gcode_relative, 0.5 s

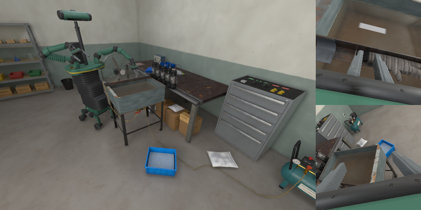R 427 -241 642, 86 10 -50, -6 -95 -30, 110. L 691 408 326, 65 -30 -70, -42 -91 0, 26. Base. Camera 2047 -1180 988, -44 73 -51, 85 53 2

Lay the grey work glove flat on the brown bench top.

T2 G91 G1 X15.4 Y-8.1 Z-23.6 A-4.5 B-10.0 C0.3 S26.1
